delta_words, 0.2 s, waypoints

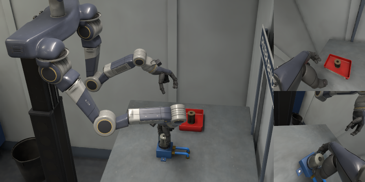R 73 1071 1329, -1 100 0, -30 0 95, 50, tips 15 14 124, 24 79 125, 7 79 125, -10 43 56, -22 42 51. L 116 978 1617, 23 93 -28, -78 0 -62, 65, tips 15 -7 125, 24 -86 126, 6 -87 126, -10 -41 65, -22 -39 60. Base. Camera 2014, -3 52 85, 100 5 0

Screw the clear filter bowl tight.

R right 1 down 1 near 1 cw 13 tipright 1 close 15t501528494i498487498m500487497r500500500l500500500 L right 0 open 1t500500500i500500500m500500500r500500500l500500500 B500500500
